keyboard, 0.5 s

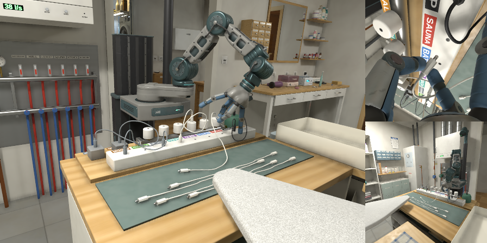R 172 269 1005, -55 83 7, -2 7 -100, 8, tips 0 -13 157, 109 0 150, 0 14 158, -98 0 155. Base. Camera 1180, 1 28 96, 100 -4 0

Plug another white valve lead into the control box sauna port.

> f27 w2 k2 e1 j1 x8
